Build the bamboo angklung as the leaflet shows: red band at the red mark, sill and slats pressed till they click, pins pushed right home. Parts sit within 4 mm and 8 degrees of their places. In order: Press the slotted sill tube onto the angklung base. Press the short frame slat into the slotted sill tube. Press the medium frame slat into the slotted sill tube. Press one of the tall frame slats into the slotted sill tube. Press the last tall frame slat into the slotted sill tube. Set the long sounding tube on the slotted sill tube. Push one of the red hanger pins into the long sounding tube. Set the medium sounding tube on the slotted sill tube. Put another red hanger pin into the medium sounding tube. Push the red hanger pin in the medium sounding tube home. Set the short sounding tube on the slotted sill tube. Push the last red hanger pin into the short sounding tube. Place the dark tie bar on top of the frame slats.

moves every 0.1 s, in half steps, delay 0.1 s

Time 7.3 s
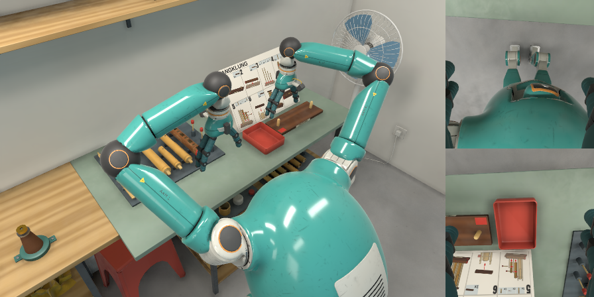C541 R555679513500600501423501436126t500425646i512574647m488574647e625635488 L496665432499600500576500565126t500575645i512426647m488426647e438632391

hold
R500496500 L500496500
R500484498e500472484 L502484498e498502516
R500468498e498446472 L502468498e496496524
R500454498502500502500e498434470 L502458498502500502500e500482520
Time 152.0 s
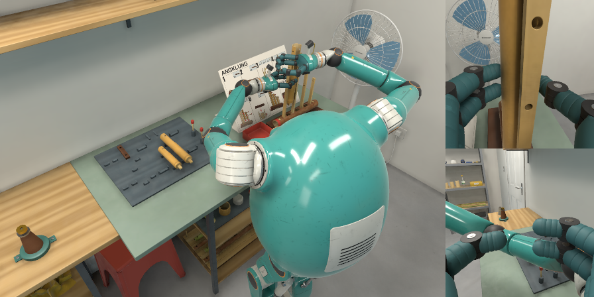C541 R549644522406500467467499594023t500479630i512520630m488520630e669666512 L571679567590506543543502410032t500524645i512475646m488475646e491687472

hold
L500510498
L502518498
L502522498498500500500
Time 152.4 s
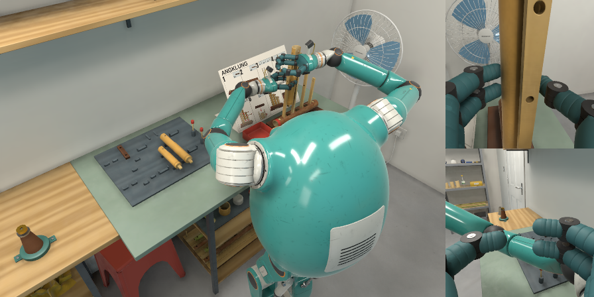C541 R549644522406500466466499594023t500479630i512520630m488520630e669666512 L571681567590506543543502410032t500524645i512475646m488475646e491688472

L502522500
L500524500
L500522500
L500522500
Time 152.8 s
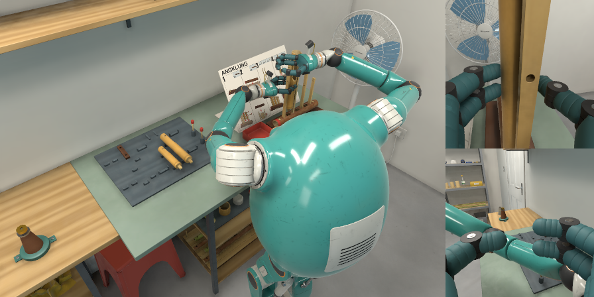C541 R549644522406500467467499594023t500479630i512520630m488520630e669666512 L571686566590506543543501410032t500524645i512475646m488475646e493690471

L500522498
L502520498
L502518500
L500512500
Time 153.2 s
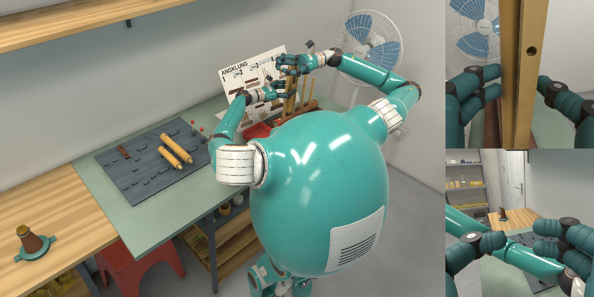C541 R549644522406500466466499594023t500479630i512520630m488520630e669666512 L571691566590506543543501410032t500524645i512475646m488475646e494692470

hold
hold
L500506500
L500510500
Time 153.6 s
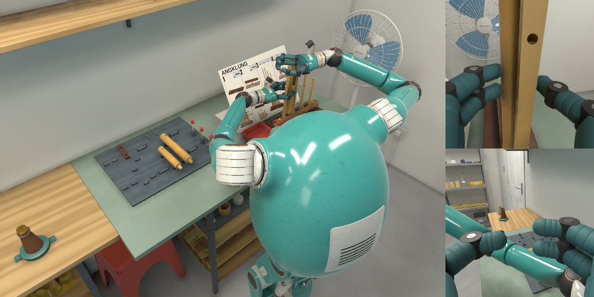C541 R549644522406500467467499594023t500479630i512520630m488520630e669666512 L571692566590506543543501410032t500524645i512475646m488475646e495692470

L500512500
L500512500500500498500
L500512500
L500512500
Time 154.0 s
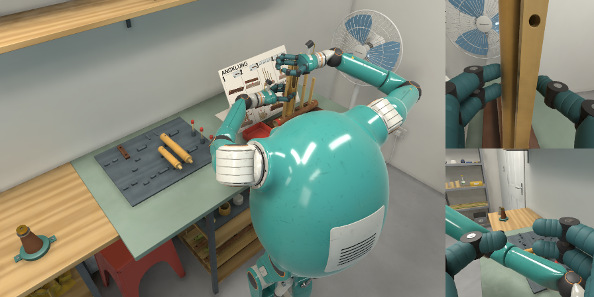C541 R549644522406500467467499594023t500479630i512520630m488520630e669666512 L571695566590506543543501410032t500524645i512475646m488475646e496693470

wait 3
Lt500490497i500509498m500509498
Lt500501500i500501500m500501500
Lt500502500i500498500m500499500
Lt500502500i500497500m500497500
Lt500503500i500496500m500496500
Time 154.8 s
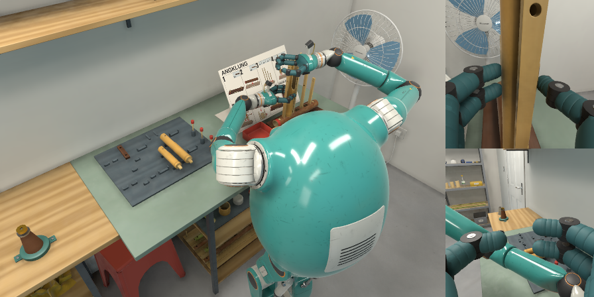C541 R549644522406500467467499594023t500479630i512520630m488520630e669666512 L571696566590505543543501410035t500526645i512474647m488474646e497694469

Lt500506500i500494500m500494500
Lt500506500i500496500
Lm500497500
hold
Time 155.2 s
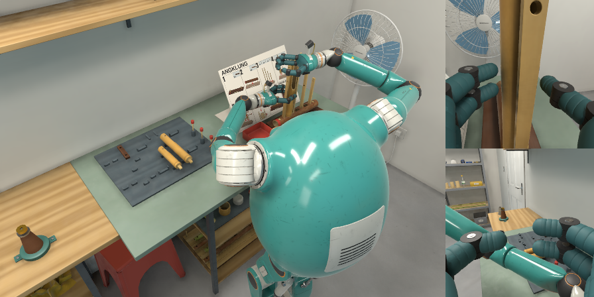C541 R549644522406500467467499594023t500479630i512520630m488520630e669666512 L571696566590506543543501410045t500531645i512469647m488469646e497694469

hold
hold
hold
hold
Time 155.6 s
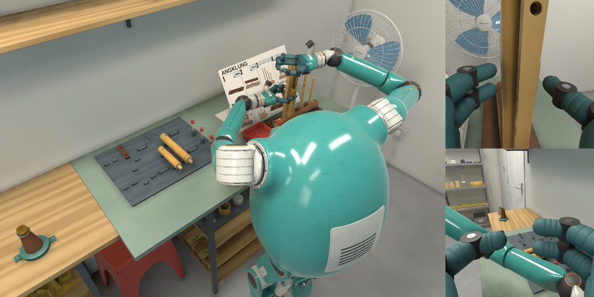C541 R549644522406500466466499594023t500479630i512520630m488520630e669666512 L571696566590506543543501410048t500533645i512468647m488468646e497694469

hold
hold
hold
hold
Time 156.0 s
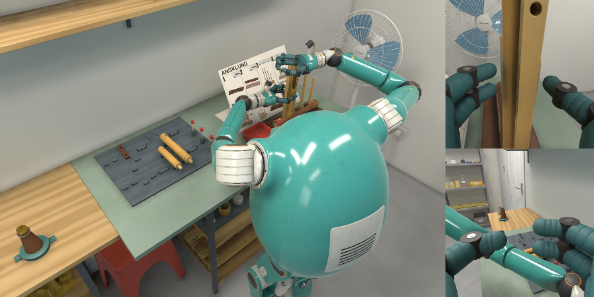C541 R549644522406500467467499594023t500479630i512520630m488520630e669666512 L571696566590506543543501410048t500533645i512468647m488468646e497694469

hold
hold
hold
hold
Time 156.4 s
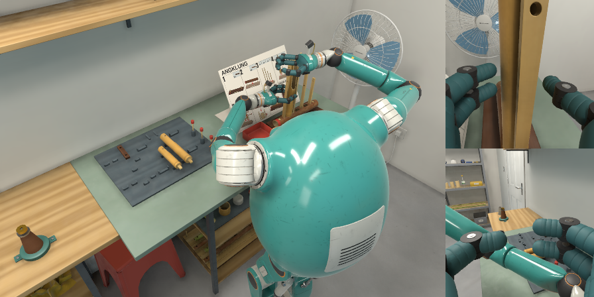C541 R549644522406500467467499594023t500479630i512520630m488520630e669666512 L571696566590505543543501410048t500533645i512468647m488468646e497694469

hold
Rt500499501i500501501m500501501
Rt500492507i500508507m500508507
Rt500477515i500525516m500525516
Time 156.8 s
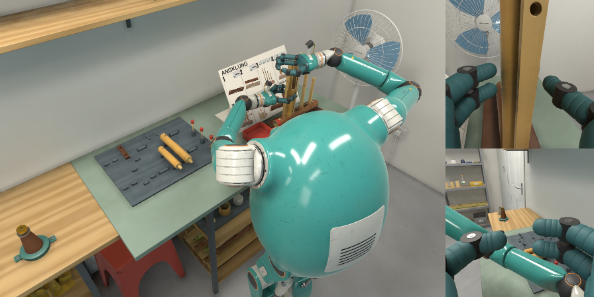C541 R549644522406500467467499594024t500479630i512520631m488520630e669666512 L571696566590505543543501410048t500533645i512468647m488468646e497694469

Rt500460516i500538516m500538516
Rt500456510i500542510m500542510
Rt500467502i500529502
Rt500482498i500517499m500517499
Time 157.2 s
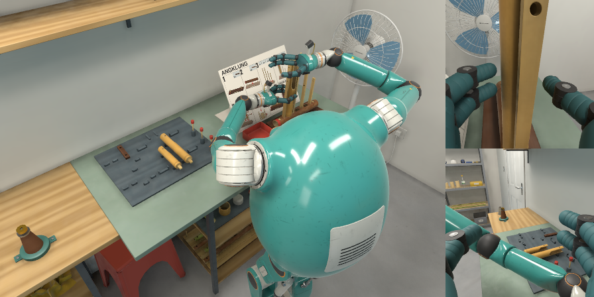C541 R549644522406500466466499594095t500443648i512555648m488555648e669666512 L571696566590505543543501410048t500533645i512468647m488468646e497694469

Ri500509498m500509498
hold
hold
hold
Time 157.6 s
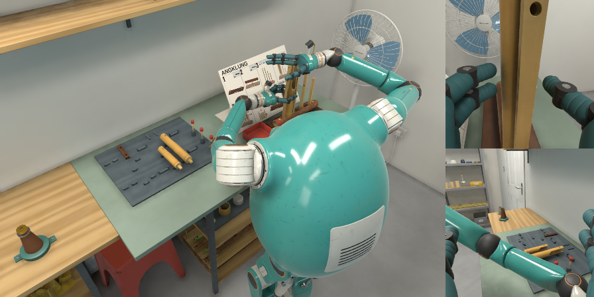C541 R549644522406500466466499594126t500425646i512573647m488573647e669666512 L571696566590505543543501410048t500533645i512468647m488468646e497694469

Rt500505500i500495500m500495500 L484500492
Rt500512500i500488500m500488500 L466498484
Ri500488500m500488500 L454496480
Rt500510499i500489499m500489499 L452492478e450510480
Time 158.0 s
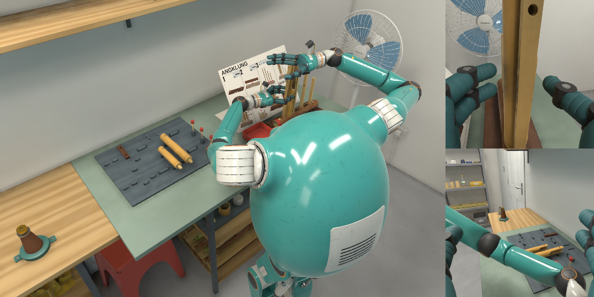C541 R549644522406500466466499594116t500433646i512566647m488565647e669666512 L567696564590506543543501410048t500533645i512468647m488468646e493695467

Rt500507500i500489500m500489500 L456486478502500502500
Rt500506500i500489500m500488500 L460480480504500504500
Rt500505500i500488500m500488500 L466480482512500508500
Rt500506500i500488500m500488500 L470486482518498514500
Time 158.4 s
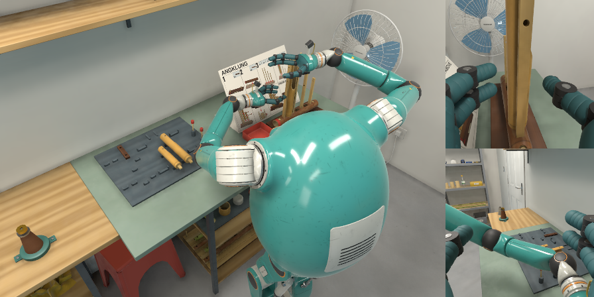C541 R549644522406500467467499594093t500442646i512553647m488552647e669666512 L557692559590507543543504410048t500533645i512468647m488468646e483697463

Rt500507500i500488500m500488500 L470486482524498518500
Rt500508500i500488500m500488500 L468484480528500520500
Rt500509500i500488500m500488500 L466484478530500522500
Rt500509500i500488500m500488500 L466486478530500524500
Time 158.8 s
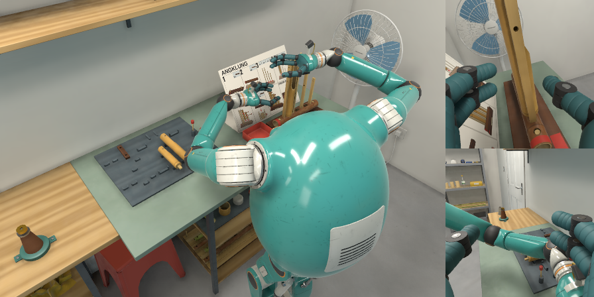C541 R549644522406500467467499594072t500450646i512539647m488538647e669666512 L550689555588511546542527413048t500533645i512468647m488468646e475697459

Rt500509500i500488500m500488500 L468486478530500524500
Rt500509500i500488500m500488500 L470486478530500522500
Rt500511500i500489500m500489500 L470488478528502522500
Rt500512500i500495500m500495500 L472490478528502524500e464488480
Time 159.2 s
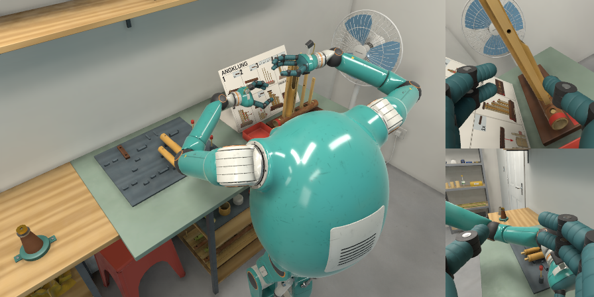C541 R549644522406500466466499594047t500460646i512525647m488525647e669666512 L543686550586516549535553423048t500533645i512468647m488468646e467696454

Rt500512500i500495500m500496500 L472490478528502524500
Rt500513500 L472490476528502522500
Rt500504499i500495499m500495499 L474492476530502522500
Rt500513495i500488496m500488496 L474490476530502524500
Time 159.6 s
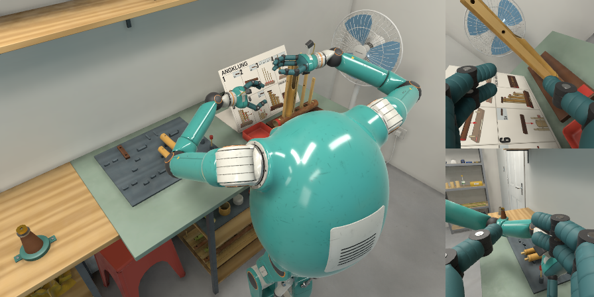C541 R549644522406500466466499594028t500475646i512520647m488520647e669666512 L537684545583520552523574436048t500533645i512468647m488468646e459694450

Rt500504499i500498500m500498500 L474490474528502524500
Rt500513497i500493498m500494498 L474492474528502524500
Rt500498502i500506502m500506502 L474492472528502524500
L476492470530502522500
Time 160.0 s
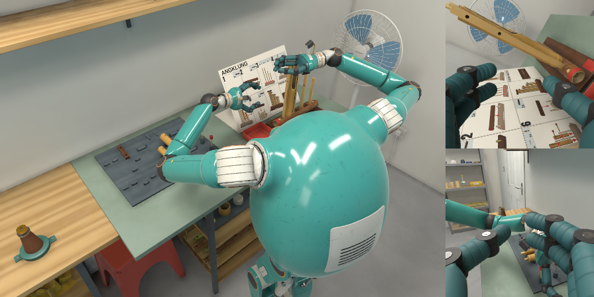C541 R549644522406500466466499594012t500484643i512513645m488513645e669666512 L531682539579523556506589454048t500533645i512468647m488468646e453693444

Rt500495502 L476494470530502522500
L474492470528502524500
R494504500498502494500 L474492468528502524500
R486510502496506488500 L476494468528502524500
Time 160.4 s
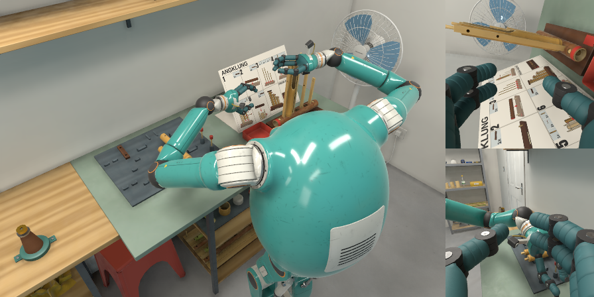C541 R549644522406501467467501594021t500480645i512518647m488518646e669665512 L525681532575525561487597478048t500533645i512468647m488468646e446692434

R480516502492510484500 L474494466528502522500
R476522502490512480500 L474492466530502522500
R470528500490516476500 L474492466530502524500e474488456
R464530502488518472500 L474492464528504524500
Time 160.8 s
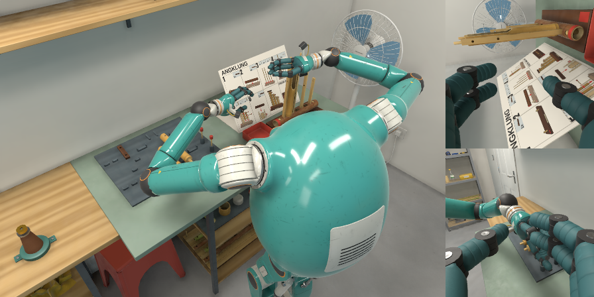C541 R544648522404511474475510596022t500480645i512519647m488518647e669659514 L520679525572524565471596497048t500533645i512468647m488468646e443692427

R462534502488518472500 L472492462528504522500
R460536502488520470500 L470492462528502522500
R460536502488520470500 L470492462530502522500
R462536502488520472500 L472492462530502524500
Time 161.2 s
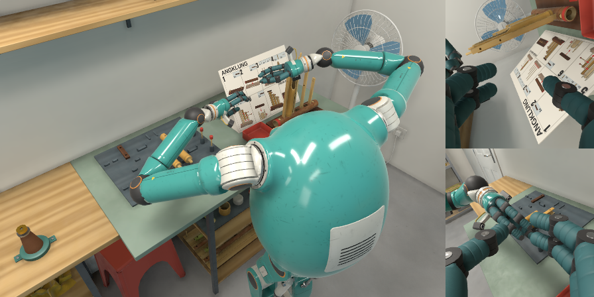C541 R536656523406530485492522597022t500480645i512519647m488519647e665644517 L513677517569522569455588517048t500533645i512468647m488468646e438689416

R462538504488522470500 L470492462528502524500
R462538504488522470500 L468492462528504522500
R460538502488522470500e436442522 L466492462530504522500
R460538504488524470500e430456524 L466490462530504522500
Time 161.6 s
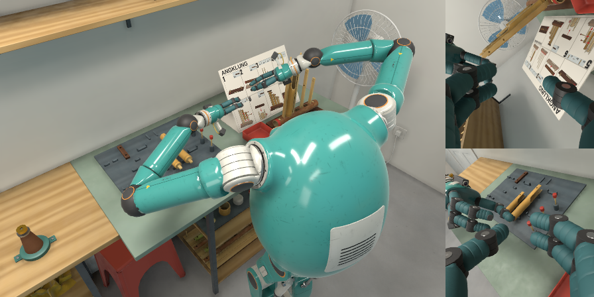C541 R527665524413548495512531595022t500480645i512519647m488519647e654630522 L506676508567519572441572536048t500533645i512468647m488468646e435686404

R462534504490524472500e428468522 L464488462530504522500
R462536504490524472500 L462490462530504522500
R462532502490524472500 L460488464532504522500
R464534500490524472500 L460490464530504522500
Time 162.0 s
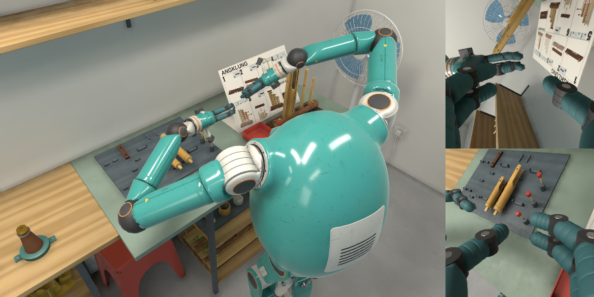C541 R519673524425566505534533588022t500480645i512519647m488519647e638622527 L498673500566513574431551552048t500533645i512468647m488468646e436687390

R464532498490524474500 L456488464530504522500
R462532498490522474500 L454486464532504520500
R462534496490524474500 L452486466532504520500
R462532494490524474500 L454486470530504520500
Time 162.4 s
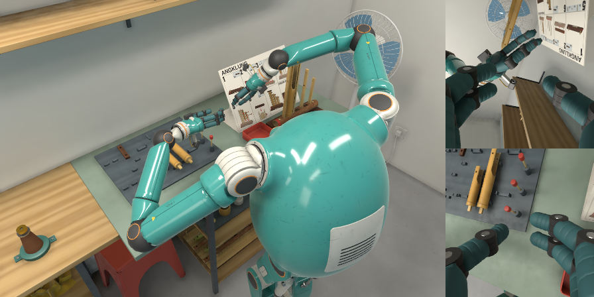C541 R511681524441580511555530578022t500480645i512519647m488519647e620620530 L488670492566507574427526563048t500533645i512468647m488468646e443695380

R462530494490524474500 L458488474526504518500
R464530494490524474500 L462490478520504514500
R464532492490526476500 L470492482516502510500e510510494
R462532490490526476500 L478494488512502506500
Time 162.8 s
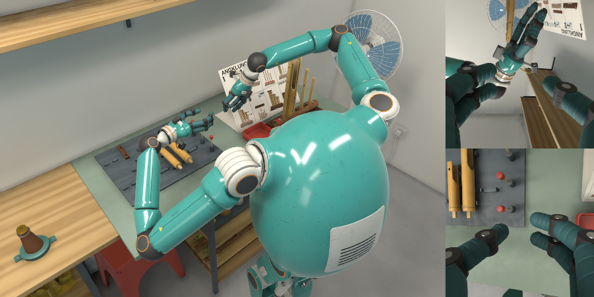C541 R504688523461591513574523563022t500480645i512519647m488519647e601619529 L479667486568502573427505568048t500533645i512468647m488468646e448701378

R462530488490526476500
R462530488490526476500 L498498500502500502500
R462532490490526478500 L500500500
R462532490492526478500
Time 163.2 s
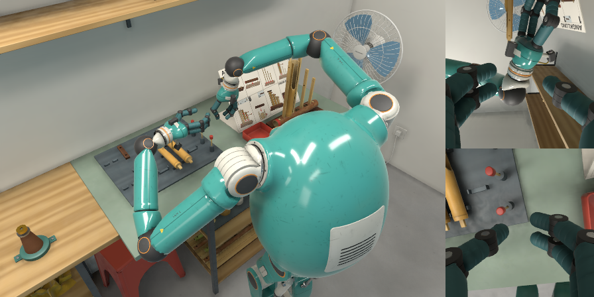C541 R496695521481597512588512546022t500480645i512519647m488519647e582622523 L477667485568501573427500568048t500533645i512468647m488468646e449702377

R462532490492526478500
R464532490490526482500
R470530494492522484500
R474526496494518486500
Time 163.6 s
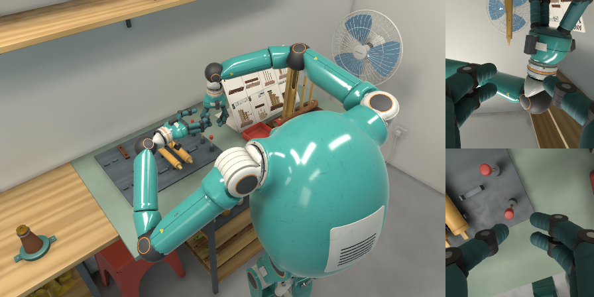C541 R488702519498600507596500527022t500480645i512519647m488519647e564629515 L477667485568501573427500568048t500533645i512468647m488468646e449702377

R478520498496514490500
R486516500496510494500
R494508500498506496500
R498502500
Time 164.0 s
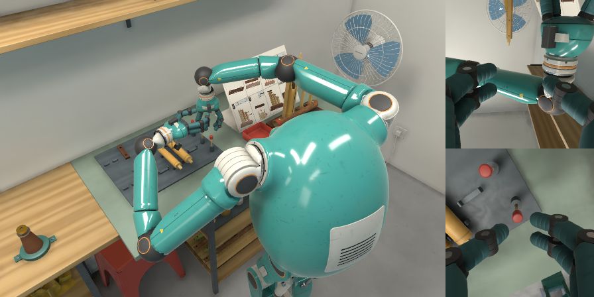C541 R484706518506600503598494518022t500480645i512519647m488519647e555636507 L477667485568501573427500568048t500533645i512468647m488468646e449702377

hold
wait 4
R500500498
hold
hold
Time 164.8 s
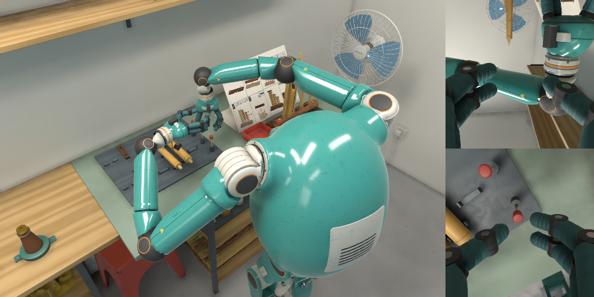C541 R484706518506600503598493517022t500480645i512519647m488519647e554637506 L477667485568501573427500568048t500533645i512468647m488468646e449702377

hold
R498510500500500502500
R496522500498502502500
R496526498498504502500
R496526498498502502500
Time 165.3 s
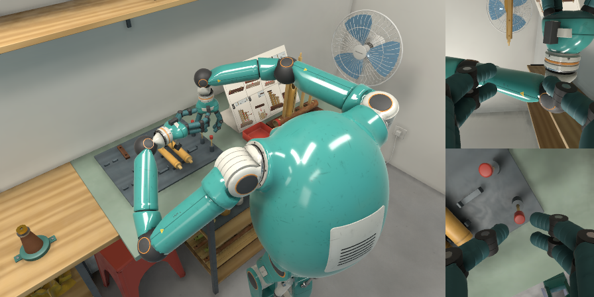C541 R484709518505600503598494517022t500480645i512519647m488519647e554638506 L477667485568501573427500568048t500533645i512468647m488468646e449702377

R498526498
R500526500
R500524502
R500522502
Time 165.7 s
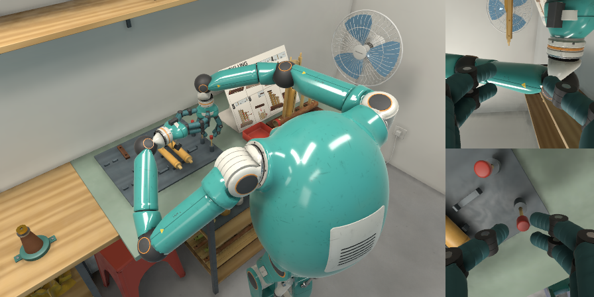C541 R483714518504600502599495516022t500480645i512519647m488519647e553641506 L477667485568501573427500568048t500533645i512468647m488468646e449702377

R500514500
hold
hold
Rt500504500i500496500m500496500
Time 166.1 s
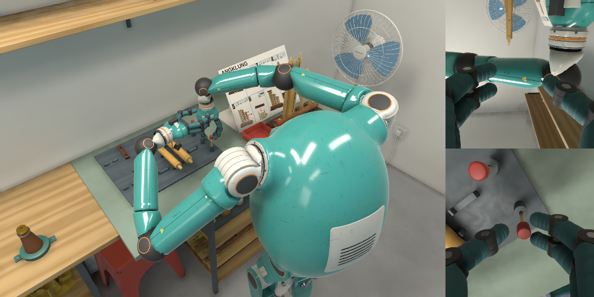C541 R483718518504600502599495516022t500480645i512519647m488519647e553643506 L477667485568501573427500568048t500533645i512468647m488468646e449702377

Rt500505500i500495500m500495500
Ri500495500
Rt500505500i500495500m500495500
Rt500505500i500495500m500495500
Rt500505500i500495500m500495500
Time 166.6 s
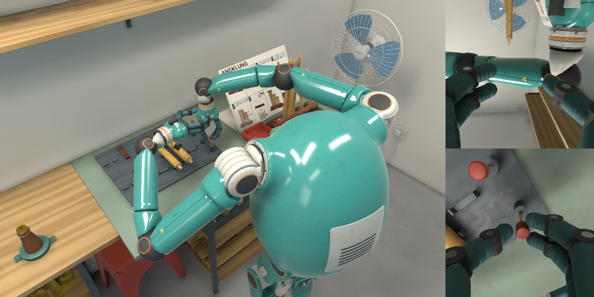C541 R483718518504600502599495516012t500485645i512514647m488514647e553643506 L477667485568501573427500568048t500533645i512468647m488468646e449702377

Rt500505500i500495500m500495500
Rt500501500i500499500m500499500
Rt500504498i500497498m500497498
Rt500505497i500496498m500496498
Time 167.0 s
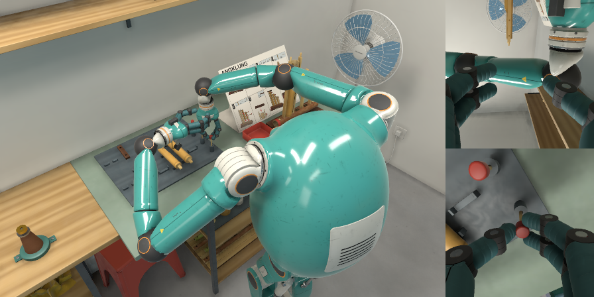C541 R483717518504600502599495516006t500488646i512510647m488511647e553643506 L477667485568501573427500568048t500533645i512468647m488468646e449702377

Rt500507497i500495498m500495498
Rt500506498
hold
hold
R500488500
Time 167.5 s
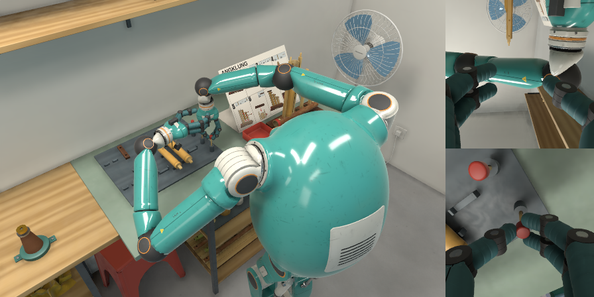C541 R483717518504600502599495516004t500489645i512510647m488511647e553643506 L477667485568501573427500568048t500533645i512468647m488468646e449702377

R502476500
R502468500
R500470500
R502470500500502500500
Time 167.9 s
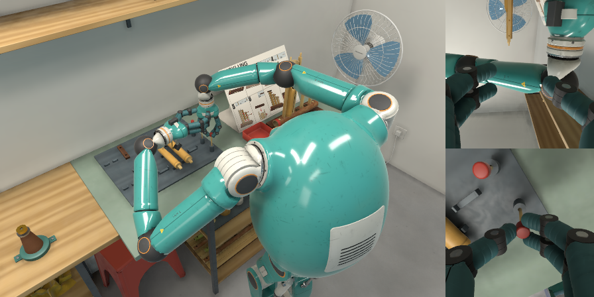C541 R484713518504600502599495516004t500489645i512510647m488511647e554641507 L477667485568501573427500568048t500533645i512468647m488468646e449702377

R506470502500504500500
R518472504498510498500
R532474506498516496500
R544472506496522496500
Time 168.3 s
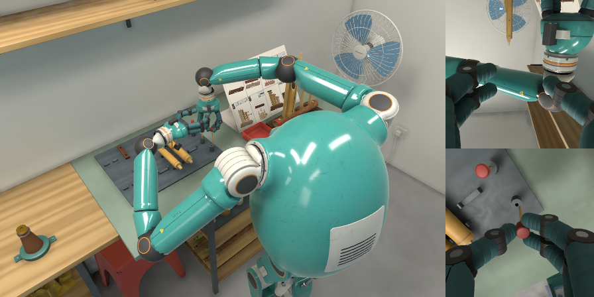C541 R485707518505600501599495512004t500489645i512510647m488511647e556636508 L477667485568501573427500568048t500533645i512468647m488468646e449702377

R552468508496528496500e542462530
R556466506496532494500
R558466504494536494500
R558474500492536496500
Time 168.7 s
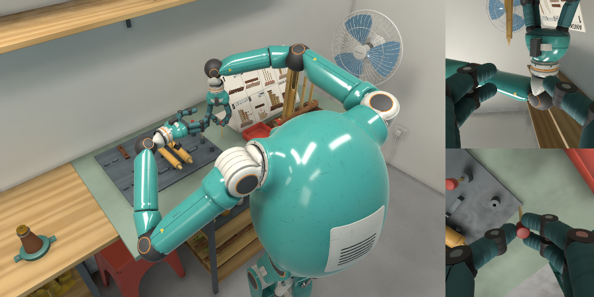C541 R496700520508600498599492492004t500489645i512510647m488511647e565628515 L477666485568501573427500568048t500533645i512468647m488468646e449702377

R554474500492536496500
R552476498492536496500
R550480496492536496500
R548484494492536498500
